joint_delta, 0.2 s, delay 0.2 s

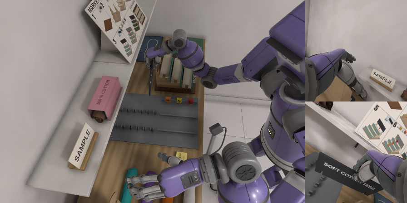R joints 48 31 21 110 26 -98 1, 507 -433 295, 18 -4 -98, 96 -23 19, 1, tips 14 38 125, 24 53 126, 6 54 125, -10 42 56. L joints 74 34 -13 126 24 -96 82, 551 206 518, 70 -46 -55, -68 -66 -31, 96, tips 15 12 123, 21 -106 124, 4 -106 125, -13 -107 122. Torso joints 486. Base. Camera 525 405 1026, -1 -63 -77, -100 7 -5

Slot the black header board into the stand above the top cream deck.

R498586603420583497411499t503519493i497491496m499494497r500500501 L500500499500499499500500 B500500500
